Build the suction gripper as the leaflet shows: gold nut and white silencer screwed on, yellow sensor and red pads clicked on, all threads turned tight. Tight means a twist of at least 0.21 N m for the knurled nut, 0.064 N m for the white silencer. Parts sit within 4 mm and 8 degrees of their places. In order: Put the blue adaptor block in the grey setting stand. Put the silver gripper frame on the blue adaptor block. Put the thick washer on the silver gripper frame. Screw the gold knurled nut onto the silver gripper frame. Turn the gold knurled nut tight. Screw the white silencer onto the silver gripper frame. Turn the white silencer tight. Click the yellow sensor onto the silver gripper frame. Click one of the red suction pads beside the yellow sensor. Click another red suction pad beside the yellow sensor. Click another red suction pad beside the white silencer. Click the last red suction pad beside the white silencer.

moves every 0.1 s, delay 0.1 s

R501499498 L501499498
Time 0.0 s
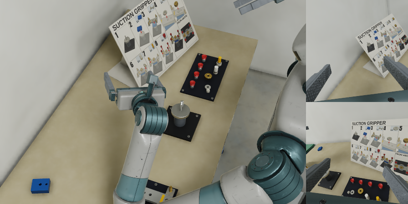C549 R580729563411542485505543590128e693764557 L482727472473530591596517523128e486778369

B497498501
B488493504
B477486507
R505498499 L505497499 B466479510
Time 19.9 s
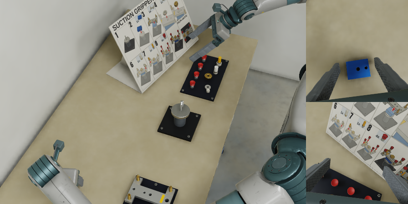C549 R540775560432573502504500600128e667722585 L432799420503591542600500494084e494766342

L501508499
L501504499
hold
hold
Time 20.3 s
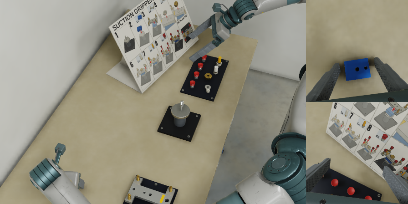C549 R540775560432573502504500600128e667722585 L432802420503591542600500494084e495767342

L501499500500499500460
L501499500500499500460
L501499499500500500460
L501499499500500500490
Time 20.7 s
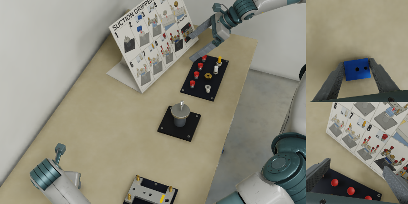C549 R540775560432573502504500600128e667722585 L432802420503591542600500495056e495767342

L501496499500500500490
L501490498500500500490
L502480497e497496502
L505469496500499500500
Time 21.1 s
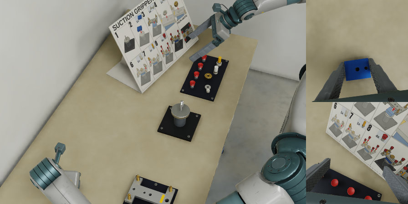C549 R540775560432573502504500600128e667722585 L432800419503591542600500494055e494766342

L513462496500496500500
L525461496500493500500
L538465496500489500500e507493475
L550471497501486500500e511492467
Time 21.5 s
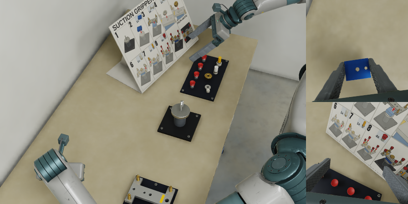C549 R540775560432573502504500600128e667722585 L440787418498591542600501502055e495764336

L557474498501484500500
L561477499501484499500
L560477501501483499500
L559479504500483498500e503486484
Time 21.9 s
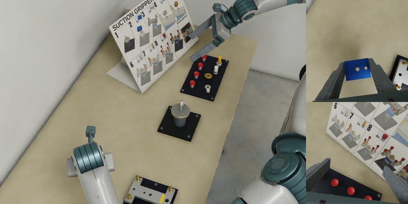C549 R540775560432573502504500600128e667722585 L460778418489590541597501523055e500762325

L556481511500483498500e496485494
L553484520500483499500e487481508
L549488532501483499500e479483525
L544490541501483499500e472479540
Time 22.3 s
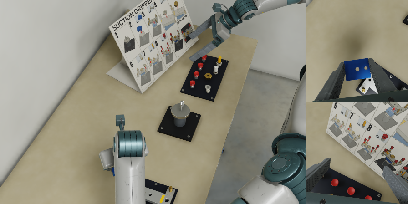C549 R540775560432573502504500600128e667722585 L479772424480591538590501544055e496756327

L542492547501483499500e468474552
L540493549500483499500e466467561
L541493549500483499500e468462569
L541492548500483499500e472456575
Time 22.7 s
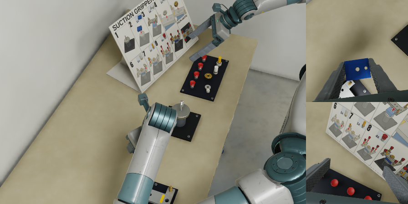C549 R540775560432573502504500600128e667722585 L493770442474591532578501562055e484745348

L541492548501483500500e478451579
L540493548501483500500e485447582
L540493548501483500500e493443584
L539493548500483499500e502439584
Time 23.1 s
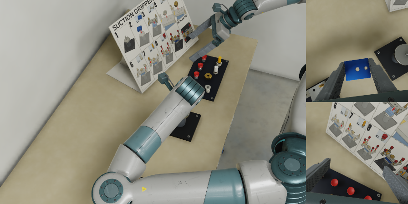C549 R540775560432573502504500600128e667723585 L508768460467591527563501577055e478726378

L537494548500483499500e511436581
L534496549500483499500e520437578
L529499546501484500500e524450569
L523501542501486500500e522474558
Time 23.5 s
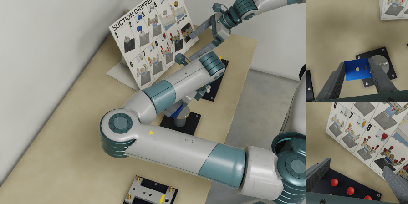C549 R540775560432573502504500600128e667722585 L520767478462591518545501589055e484704407

L516503532501490500500e517494543
L510504520501494500500e511501527
L505503509501497500500
L503501503
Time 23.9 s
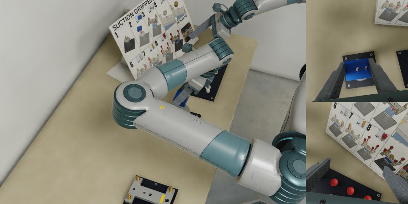C549 R540775560432573502504500600128e667723585 L524769487460591515536501593055e489702419

hold
hold
hold
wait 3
L500499497
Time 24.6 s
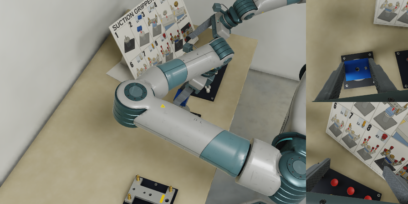C549 R540775560432573502504500600128e667723585 L525769487461591515536500593055e489702420

hold
hold
hold
hold
B497498501
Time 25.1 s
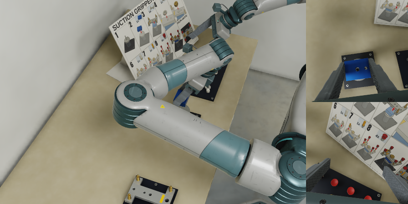C549 R540775560432573502504500600128e667723585 L524769487461591515536500593055e489702419

B489493504
B478487507
B467480511
B457474514
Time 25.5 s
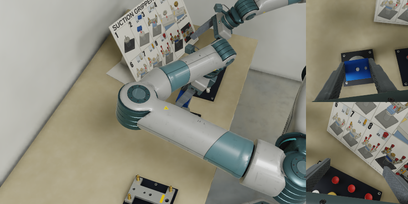C549 R545775559432574501502500600128e674722587 L530769486461591514535500594055e500702418

B451470516
B449468517
B449468517
B451470516
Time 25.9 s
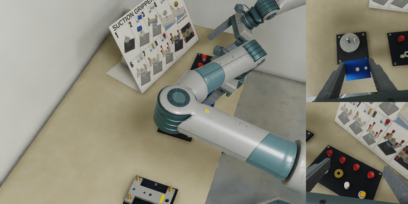C549 R564775557432573498497500600128e691722591 L554769483459591512530500595055e526702413

B457474514
B465479512
B475485509
L498500498 B487492505
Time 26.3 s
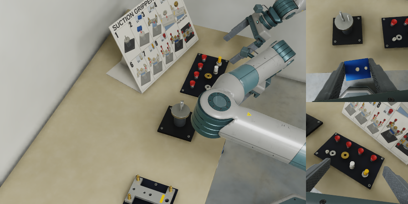C549 R580775556432573495493500600128e702723595 L572769482459591511526500597055e544702410

hold
hold
hold
hold
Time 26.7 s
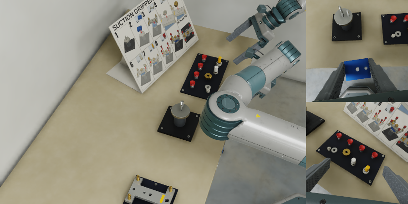C549 R579775556432573495493500600128e703723595 L572769481459591510525500597055e545702410

hold
hold
hold
hold
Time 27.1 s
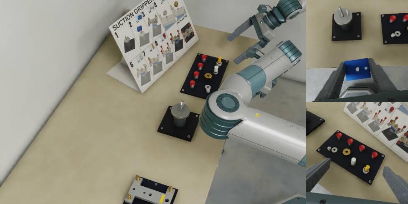C549 R581775556432573495493500600128e704723595 L573769482459591511526500597055e546702410

hold
hold
hold
L498496499
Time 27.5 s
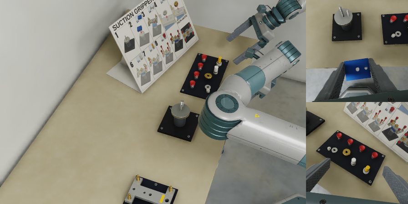C549 R580775556432573495493500600128e704723595 L573769481459591511525500597055e546702410

L493494499
L483492500500501500500
L472491501500502500500
L459493503501503500500
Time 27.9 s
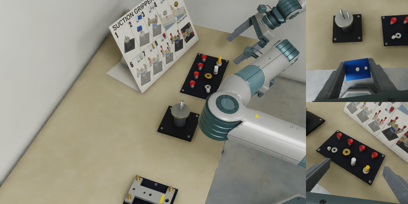C549 R580775556432573495493500600128e703723595 L569767482459591510526501597055e545701407

L449495504501504500500
L442497505501504501500
L440498505501504501500
L440499505501504501500e496505482
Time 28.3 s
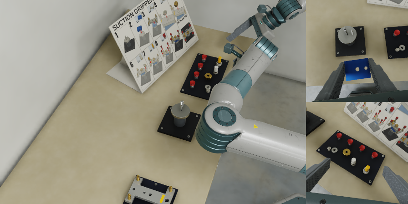C549 R580775556432573495493500600128e704723595 L551766484460591513530500595055e542704397

L442499505500504501500
L449501504
L458502503501503501500
L472504502
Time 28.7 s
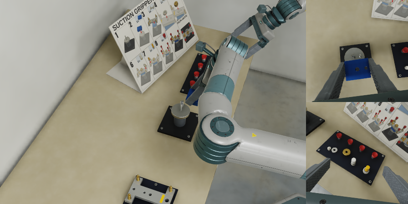C549 R580775556432573495493500600128e704723595 L531767486461591514534501594055e541705393

L485504501
L494502500
L499500499
hold
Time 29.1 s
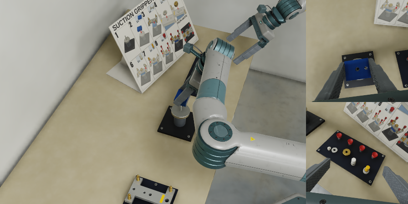C549 R580775556432573495493500600128e704722595 L525768487460591515536500593055e540707392

hold
hold
L500499499
L500501499
L500503499
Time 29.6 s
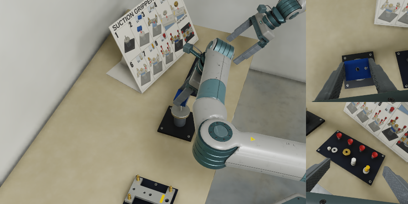C549 R580775556432573495493500600128e704722595 L524769487460591515536500593055e540707392

L501504499
L501505499
L501505499
L501505499
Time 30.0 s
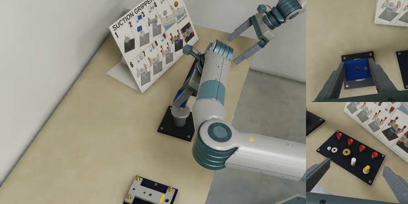C549 R580775556432573495493500600128e704723595 L524771487460591515536500593055e540708392

L501505499
L501505498
L501505498
L501505498
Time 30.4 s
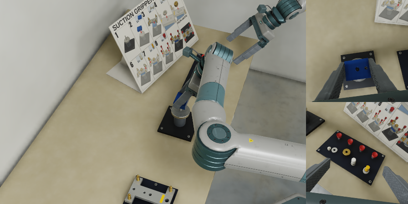C549 R580775556432573495493500600128e704723595 L524773487460590515536500593055e540710392

L501505499
L501505499
L501505499
L500505499
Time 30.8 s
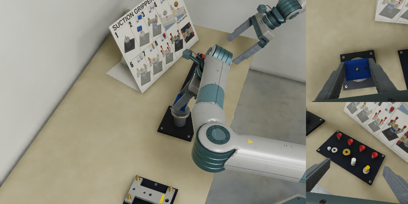C549 R580775556432573495493500600128e704723595 L525775487460591515536500593055e540711392

L500505499
L501505498
L501505498
L501505498
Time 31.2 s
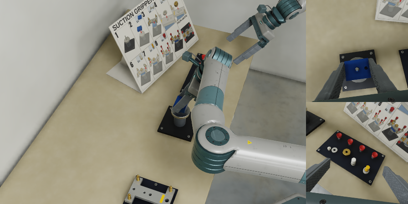C549 R580775556432573495493500600128e704722595 L525778487460590515536500593055e540713392

L501505499
L501505499
L501505499
L501505498
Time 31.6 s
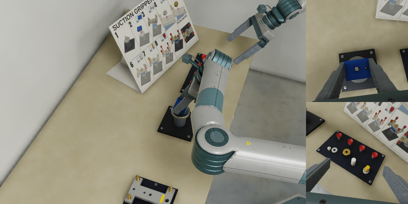C549 R580775556432573495493500600128e704723595 L525780487460591515536500593055e540714392

L501505498
L500505498
L500504499
hold
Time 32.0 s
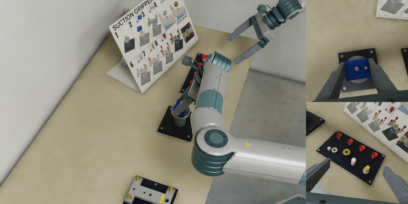C549 R580775556432573495493500600128e704722595 L524782487460591515536500593055e540716392

hold
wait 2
L501499499500500500515
hold
hold
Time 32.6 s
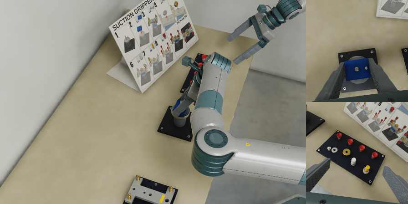C549 R580775556432573495493500600128e704723595 L525782487460591515536500593070e540716392

hold
L501498499500500500504
hold
L501496498
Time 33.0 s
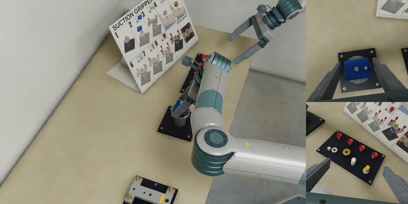C549 R580775556432573495493500600128e704723595 L525782487460591515536500593074e540715393

L502492498
L505483497e501487500
L507473495
L507466490500500501488
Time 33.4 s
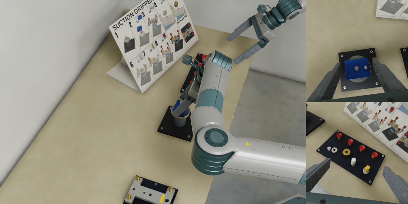C549 R580775556432573495493500600128e704723595 L525779487460591515536500593074e540712392

L505465483501500501500
L498472472501500502500
L490481461502500504500
L484491451502500505500
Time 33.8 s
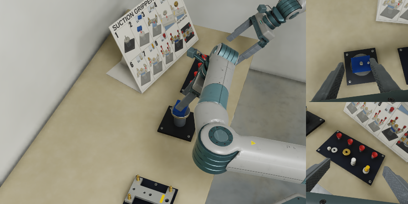C549 R580775556432573495493500600128e704723595 L526768480458590516536500593062e540706383

L480496446502500506500
L479499444502500507500e503503442
L479501443502500507500e506505439
L479505443503500507500e509510439
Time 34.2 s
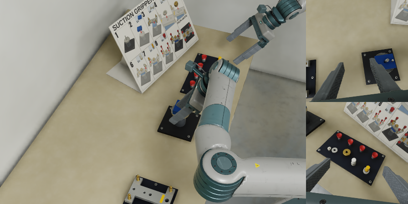C549 R580775556432573495493500600128e704723595 L519766461452585519536500593062e541707361

L478509443503500506500e512515440
L478514443502500506500e515517441
L478516443502500507500e519517441
L479517444502500507500e522518443
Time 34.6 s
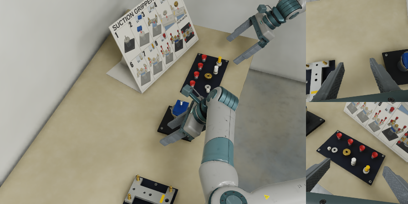C549 R580775556432573495493500600128e704722595 L511770441445581521536500593062e546712339

L479517444503500507500e526518443
L479517445503500507500
L480519446503500507500
L483522453502500506500
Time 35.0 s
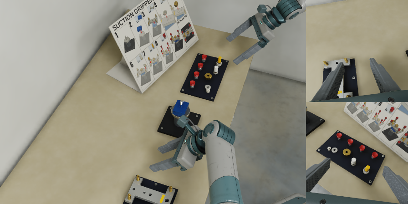C549 R580775556432573495493500600128e704723595 L503777421438575524536500593062e556719318

L486527463501500504500
L491530475501500503500e513513484
L495531487
L499526495
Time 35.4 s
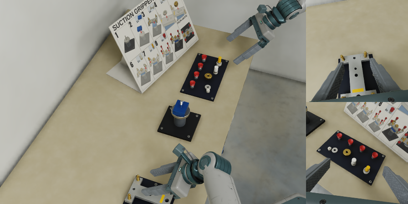C549 R580775555432573495493500600128e704723595 L498787409435571526536500593062e562724310

L501518498
L501510499
hold
hold
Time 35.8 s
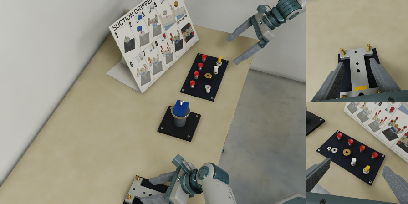C549 R580775556432573495493500600128e704723595 L497793408434571526537500593062e562727310

L501499500
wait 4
L501499501
hold
hold
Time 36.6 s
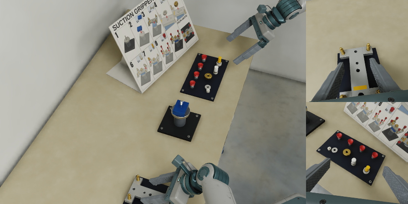C549 R580775556432573495493500600128e704723595 L497793409434571526536500593062e562727311

hold
L501501499
L502503499
L502506499
L502507499500499501500
